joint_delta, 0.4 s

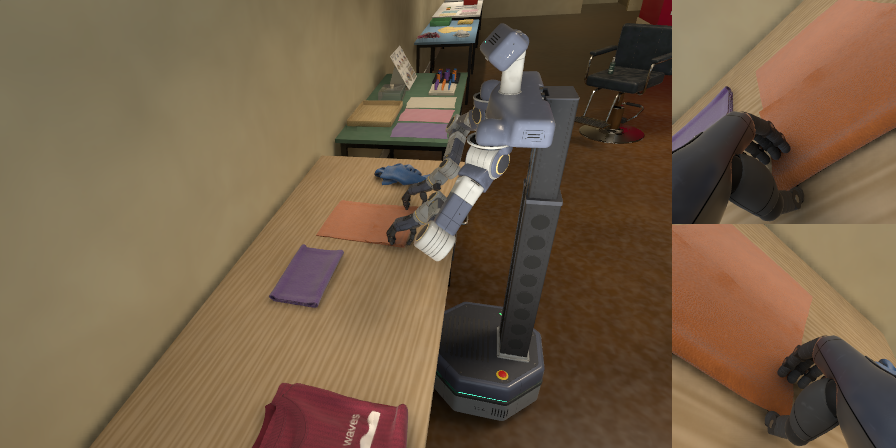R joints 60 58 -140 122 -11 -77 99, 348 -141 838, 12 0 -99, 99 -4 12, 43, tips 14 19 124, 21 76 125, 4 77 125, -12 76 121, -27 78 109. L joints 57 54 -135 120 -9 -76 93, 358 109 838, 12 -1 -99, -99 4 -12, 43, tips 15 -18 124, 21 -76 125, 4 -76 125, -13 -77 122, -27 -78 109. Torso joints 621. Base. Camera 114 1456 1801, 30 -79 -54, -95 -30 -9

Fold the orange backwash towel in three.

R498497498489495505503480t501510501i500488500m500488500r500488500l500489500 L497497500489496505502478t500489500i500512500m500512500r500512500l500511500 T499 B500500500
